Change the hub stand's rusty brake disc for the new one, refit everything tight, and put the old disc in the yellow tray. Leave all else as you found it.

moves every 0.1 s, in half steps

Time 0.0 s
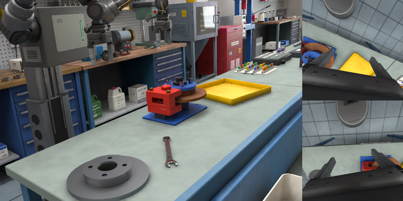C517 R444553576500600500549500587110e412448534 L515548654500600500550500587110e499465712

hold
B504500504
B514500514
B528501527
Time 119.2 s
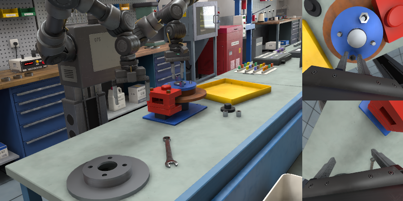C517 R477585524500600500597500523110e435480495 L527581595500600500400500499028e556481641

L499500502500612500500e502500501
L500500503500610500500
L500500500500612500500e500500500
L500500500500612500500
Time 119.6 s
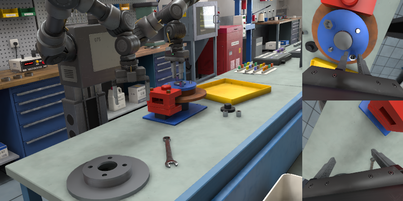C517 R477585524500600500597500523110e435480495 L527581595500600500433500574028e556482641

L500500500500610500500
L500500500500610500500e502500501
L500500500500602500500
L500498500500586500500
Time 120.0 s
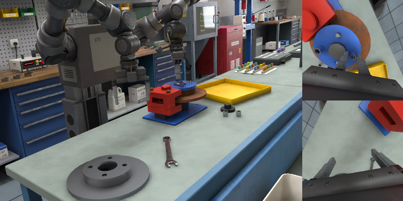C517 R477585524500600500597500523110e435480495 L527581595500600500506500600028e557482641

L500498500500550500500
L500500500
L500500500500502500500
L500500500500500500482
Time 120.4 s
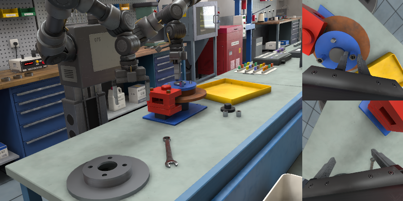C517 R477585524500600500597500523110e435480495 L527581595500600500529500596028e557483642

hold
hold
hold
hold
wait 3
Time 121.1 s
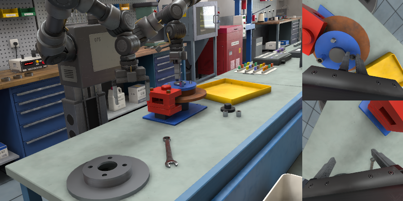C517 R477585524500600500597500523110e435480495 L527581595500600500528500596018e557483642

L498500499500472500500e497494500
L498500499500442500500
L498500499500416500500
L498500499500398500500e500496500
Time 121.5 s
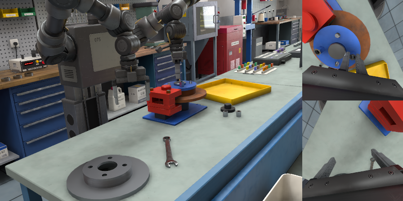C517 R477585524500600500597500523110e435480495 L527581595500600500491500600018e557482642

L498500499500390500500
L498500499500388500500
L498500499500388500500e499496502
L498500499500390500500
